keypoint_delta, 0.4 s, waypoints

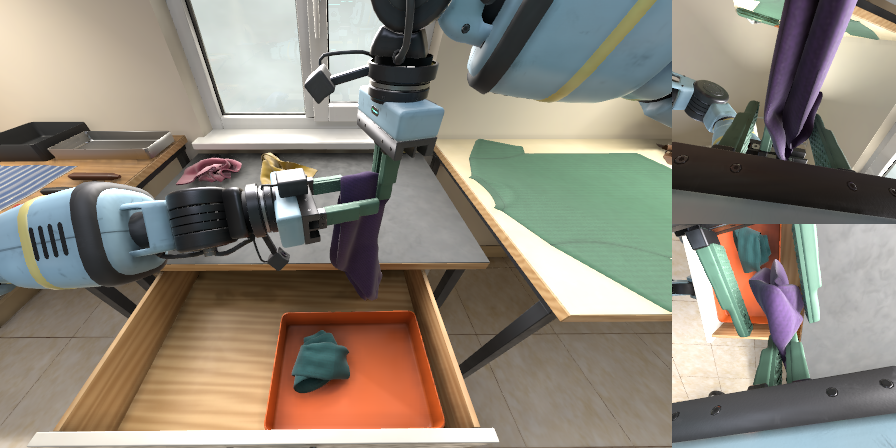R 66 185 275, 0 100 0, -28 0 96, 6. L 36 188 266, 96 1 28, -28 1 96, 55. Base. Head 0 43. Camera 610, 0 68 73, 100 0 0

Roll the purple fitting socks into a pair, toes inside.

R500500500499500504501500495 L500500499505500485497500514 B500500500
